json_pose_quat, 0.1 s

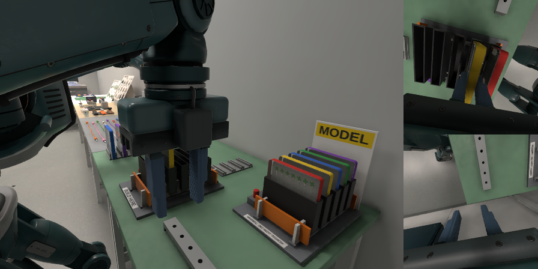R 251 -427 213, 0 0 -100, 100 1 0, 40. L 368 -87 159, 0 0 -100, -100 -1 0, 16. Base. Camera 154 -623 358, 53 80 -28, 84 -55 1
{"right": {"position": [0.251, -0.427, 0.213], "rotation": [0.003, 0.705, 0.709, 0.000], "gripper": 0.040}, "left": {"position": [0.368, -0.087, 0.159], "rotation": [0.000, -0.711, 0.703, 0.002], "gripper": 0.016}, "base": [0.000, 0.000, 0.000]}

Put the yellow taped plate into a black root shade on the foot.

{"left": {"position": [0.368, -0.087, 0.142], "gripper": 0.000}}
